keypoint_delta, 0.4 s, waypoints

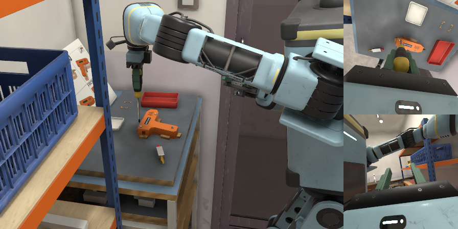R 191 436 991, -42 -48 -77, -87 -3 50, 52. L -115 486 1074, -3 100 -1, 14 1 99, 29. Base. Camera 1571, 0 49 87, 100 0 0

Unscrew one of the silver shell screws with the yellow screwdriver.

R500500500501500499500500499 L500497496512499468491500545 B500500500
